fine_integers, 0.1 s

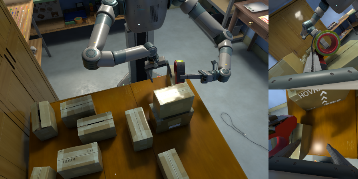R 460 0 113, 8 31 -95, -22 -92 -32, 122. L 561 93 198, -24 -97 0, -83 20 -53, 3. Base. Camera 1307 -359 1085, -63 12 -77, 24 97 -4
46025,12,11308,-27946,3265,-605,12226,56072,9313,19808,6708,-16410,14403,326,0,0,0

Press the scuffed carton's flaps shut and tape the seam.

46063,-34,10963,-28070,3294,-549,12199,55193,9471,19420,6773,-16416,14334,0,4,-24,-2
